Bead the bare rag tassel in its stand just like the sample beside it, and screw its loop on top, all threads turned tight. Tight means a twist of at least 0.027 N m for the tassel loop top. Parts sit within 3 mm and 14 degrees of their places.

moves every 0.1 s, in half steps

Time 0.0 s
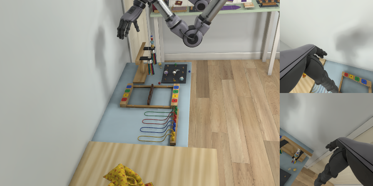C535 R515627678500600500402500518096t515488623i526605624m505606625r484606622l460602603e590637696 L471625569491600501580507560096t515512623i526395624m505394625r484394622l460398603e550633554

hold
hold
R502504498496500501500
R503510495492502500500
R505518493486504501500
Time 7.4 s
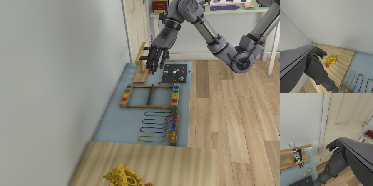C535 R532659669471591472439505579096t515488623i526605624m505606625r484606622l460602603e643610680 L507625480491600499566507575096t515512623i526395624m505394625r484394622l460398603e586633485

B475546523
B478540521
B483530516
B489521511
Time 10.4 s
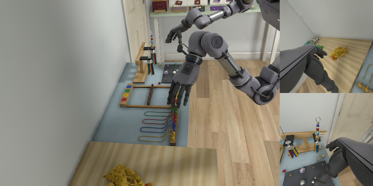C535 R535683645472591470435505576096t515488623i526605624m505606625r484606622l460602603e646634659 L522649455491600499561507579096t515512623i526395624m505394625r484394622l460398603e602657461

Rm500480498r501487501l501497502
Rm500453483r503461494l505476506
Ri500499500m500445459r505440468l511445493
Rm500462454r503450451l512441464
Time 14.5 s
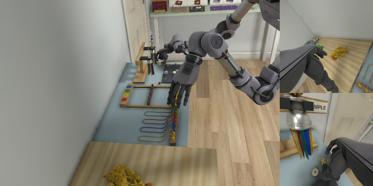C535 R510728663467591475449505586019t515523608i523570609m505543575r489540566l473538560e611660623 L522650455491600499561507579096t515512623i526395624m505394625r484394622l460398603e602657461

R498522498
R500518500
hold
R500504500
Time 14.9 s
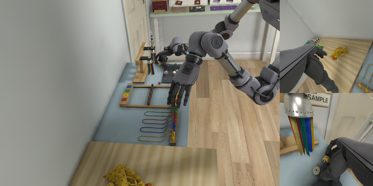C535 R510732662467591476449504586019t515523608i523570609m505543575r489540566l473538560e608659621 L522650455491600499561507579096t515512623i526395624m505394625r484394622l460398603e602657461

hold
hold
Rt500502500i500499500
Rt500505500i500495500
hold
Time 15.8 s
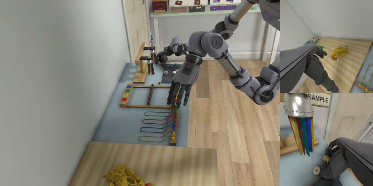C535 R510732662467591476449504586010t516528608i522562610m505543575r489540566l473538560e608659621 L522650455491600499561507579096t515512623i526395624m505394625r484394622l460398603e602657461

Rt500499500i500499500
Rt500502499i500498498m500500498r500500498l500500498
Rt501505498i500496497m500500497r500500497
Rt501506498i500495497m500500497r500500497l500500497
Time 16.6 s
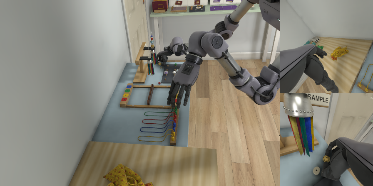C535 R510732662467591476449504586008t515529608i522560609m505544569r489540561l473538556e608659621 L522650455491600499561507579096t515512623i526395624m505394625r484394622l460398603e602657461

R500498500i499494497m500500497r500501497l500500498
R500492500
R502484502m500500497r500501498l500501498
R509470504
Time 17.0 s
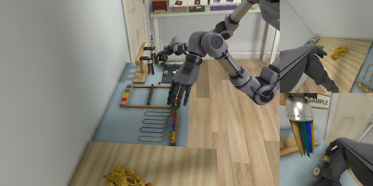C535 R510730662467591476449504586008t515529608i522560609m505544566r488541557l473538554e609660622 L522650455491600499561507579096t515512623i526395624m505394625r484394622l460398603e602657461

R515454505
R518434488500498500500m500501498r500501499l500501498
R516420464498494500500
R514414446498492500500
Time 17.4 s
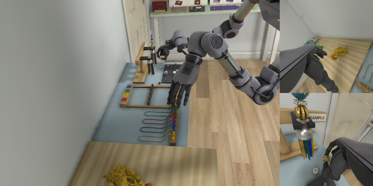C535 R513717660467591475448504585008t515529608i522560609m505544563r488542556l472539551e620660628 L522650455491600499561506579096t515512623i526395624m505394625r484394622l460398603e602657461

R514412436500492500500
R516414436500492498500
R516412434500492498500
R510412435498490500500
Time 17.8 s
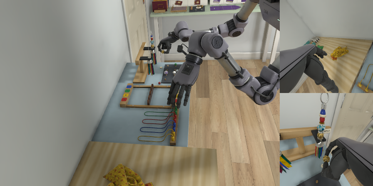C535 R517699646469591474443504582008t515529608i522560609m505545563r488542556l472539551e628660631 L522650455491600499561506579096t515512623i526395624m505394625r484394622l460398603e602657461

R502412435498490500500
R486414439500492500500
R469412443500492500500
R450418451498492498500
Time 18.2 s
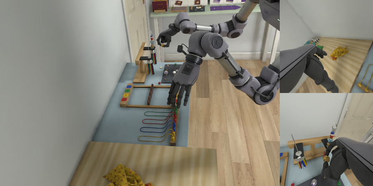C535 R515680634470591472439504579008t515529608i522560609m505545563r488542556l472539551e623661627 L522650455491600499561507579096t515512623i526395624m505394625r484394622l460398603e602657461

R435424457498492498500
R429436461500494500500
R436452463500496500500
R453470468
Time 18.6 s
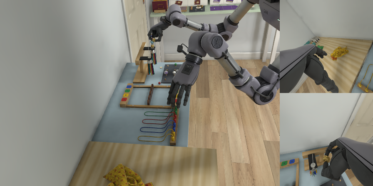C535 R503668626472591470435505576008t515529608i522560609m505545563r488542556l472539551e604660615 L522650455491600499561507579096t515512623i526395624m505394625r484394622l460398603e602657461

R470486479
R488498490
hold
R500500500
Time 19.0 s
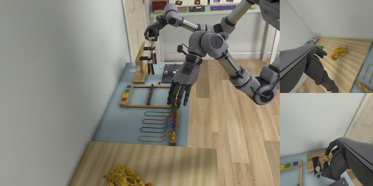C535 R497665622472591470435505576008t515529608i522560609m505545563r488542556l472539551e599659611 L522650455491600499561507579096t515512623i526395624m505394625r484394622l460398603e602657461

R500500500
hold
hold
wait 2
R493500493
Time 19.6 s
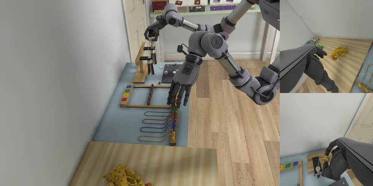C535 R497665622472591470435505576008t515529608i522560609m505545563r488542556l472539551e599659611 L522650455491600499561507579096t515512623i526395624m505394625r484394622l460398603e602657461

R486500489
R481500483
R481500485
R486502489
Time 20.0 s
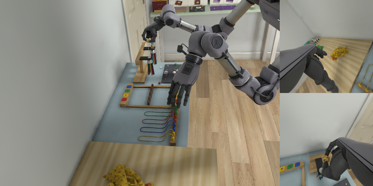C535 R494665619472591470435505576008t515529608i522560609m505545563r488542556l472539551e596658607 L522650455491600499561507579096t515512623i526395624m505394625r484394622l460398603e602657461

R493502493
R496502499
R498504500
R500508500
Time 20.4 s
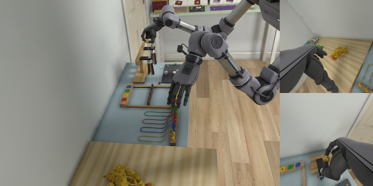C535 R492666618472591470435505576008t515529608i522560609m505545563r488542556l472539551e595658606 L522650455491600499561507579096t515512623i526395624m505394625r484394622l460398603e602657461

R502512500
R500518500
R500528500
R500546500
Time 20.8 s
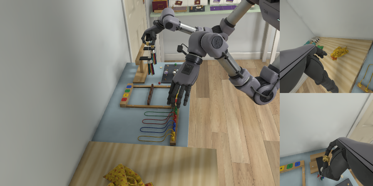C535 R492671618472591470435505576008t515529608i522560609m505545563r488542556l472539551e597659605 L522650455491600499561507579096t515512623i526395624m505394625r484394622l460398603e602657461

R502562500
R500570500
R500570500
R500556500
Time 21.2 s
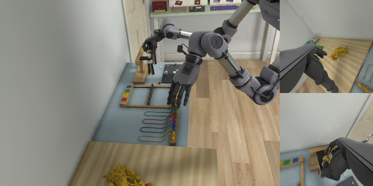C535 R492683618472591470435505576008t515529608i522560609m505545563r488542556l472539551e601661604 L522650455491600499561507579096t515512623i526395624m505394625r484394622l460398603e602657461

R500540500
R500526500
R500514500
hold
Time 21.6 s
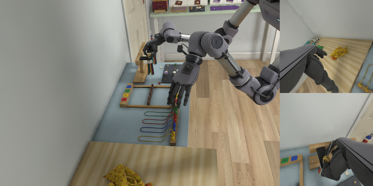C535 R493690618472591470435505576008t515529608i522560609m505545563r488542556l472539551e602662603 L522650455491600499561507579096t515512623i526395624m505394625r484394622l460398603e602657461

hold
hold
hold
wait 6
Rt501504499i499496499
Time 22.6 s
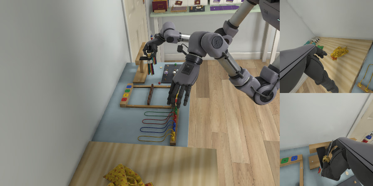C535 R493690618472591470435505576008t515529608i522560609m505545563r488542556l472539551e602662603 L522650455491600499561507579096t515512623i526395624m505394625r484394622l460398603e602657461

Rt500501500i500499500
Rt500499500i500501500
hold
Rt500499499i500501499
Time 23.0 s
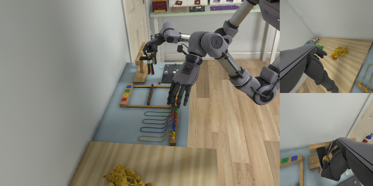C535 R493690618472591470435505576011t515528608i522562610m505545563r488542556l472539551e602662603 L522650455491600499561507579096t515512623i526395624m505394625r484394622l460398603e602657461

Rt500499500
Rt500495501i500504500
Rt500496500
Rt500498500i500504500m500499503r500499502l500499502
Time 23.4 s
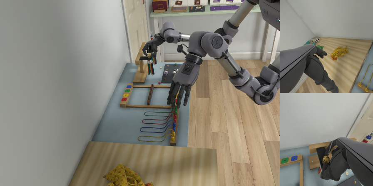C535 R492690618472591470435505576016t515524608i523565609m505545563r488542556l472539551e602662603 L522650455491600499561507579096t515512623i526395624m505394625r484394622l460398603e602657461

Rt500501500m500499506r500499505l500499504
Rt501502500m500500506r500498506l500499505
Ri500501500m500500506r500498506l500499505
Rm500500505r500499505l500499504
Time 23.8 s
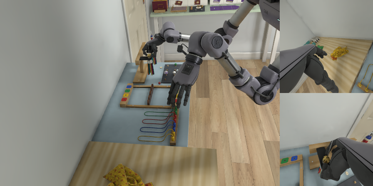C535 R492690618472591470435505576016t515525608i523567609m505544569r489541561l473538555e602662603 L522650455491600499561507579096t515512623i526395624m505394625r484394622l460398603e602657461

Rm500500504l500500503
Rl500500502
R503500504m500500502r500500501
R510496510m500500501
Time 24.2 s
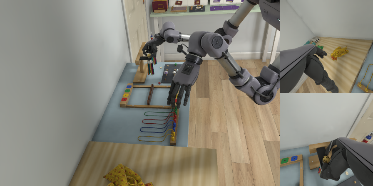C535 R493690618472591470435505576015t516525608i523567609m505544574r489540566l473538559e602662603 L522650455491600499561507579096t515512623i526395624m505394625r484394622l460398603e602657461

R524494520
R541490531
R557498542498496500500
R567516550496490503500
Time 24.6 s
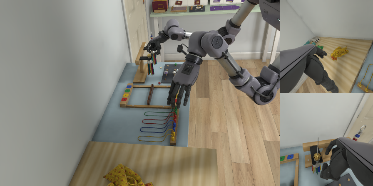C535 R499688623472591470435505576015t516525608i523567609m505544574r489540566l473538559e610664612 L522650455491600499561506579096t515512623i526395624m505394625r484394622l460398603e602657461

R575534553493484503500
R582544554491482504500
R579546552489482504500
R579548552489482504500
